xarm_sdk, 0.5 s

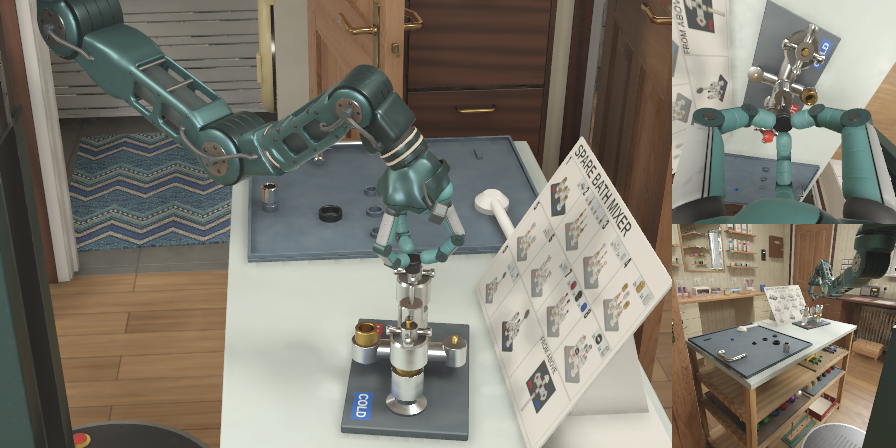R 572 -361 197, 0 0 -100, -97 26 0, 20, tips 0 -19 137, 15 9 137, -15 9 137. Base. Camera 468 -1632 956, 0 88 -48, 100 -1 -1
arm.set_servo_cartesian([571.7, -360.7, 196.8, 179.9, 0.1, -104.9])
arm.set_gripper_position(114)
arm.move_thumb(0.0, -19.4, 136.7)
arm.move_index(15.2, 8.8, 136.6)
arm.move_middle(-15.4, 8.9, 136.9)
base.move(0.0, 0.0, 0.0)

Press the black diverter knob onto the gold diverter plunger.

arm.set_servo_cartesian([570.7, -360.1, 187.8, 179.8, -1.7, -105.0])
arm.set_gripper_position(30)
arm.move_thumb(0.0, -12.4, 132.7)
arm.move_index(10.2, 2.8, 132.6)
arm.move_middle(-9.4, 0.9, 131.9)
base.move(-0.1, 0.0, 0.0)
